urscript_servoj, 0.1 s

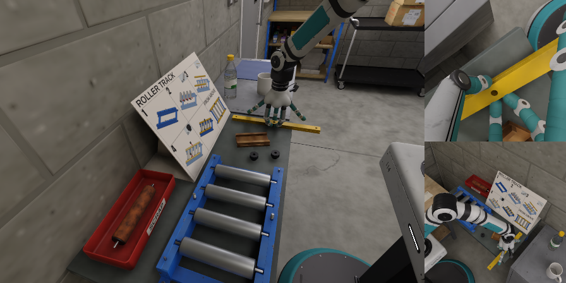R joints 41 34 105 0 41 -132, 457 -343 19, 0 0 -100, -1 100 0, 24, tips 0 -21 147, 110 -36 132, 11 16 146, -11 16 147, -110 -36 132. Torso joints 730. Base. Camera 425 426 527, 29 -72 -63, -94 -34 -5
servoj([0.7142, 0.5866, 1.8352, 0.0031, 0.7182, -2.2988])
rq_move(217)
set_thumb([0.000, -0.021, 0.147])
set_index([0.110, -0.036, 0.132])
set_middle([0.011, 0.016, 0.146])
set_ring([-0.011, 0.016, 0.147])
set_little([-0.110, -0.036, 0.132])
set_torso([0.730])
set_base([0.000, 0.000, 0.0000])

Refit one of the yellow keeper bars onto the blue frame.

rq_move(245)
set_thumb([0.000, -0.001, 0.135])
set_index([0.104, -0.034, 0.137])
set_middle([0.003, 0.003, 0.137])
set_ring([-0.002, 0.002, 0.137])
set_little([-0.105, -0.034, 0.137])
set_base([0.000, 0.000, 0.0001])
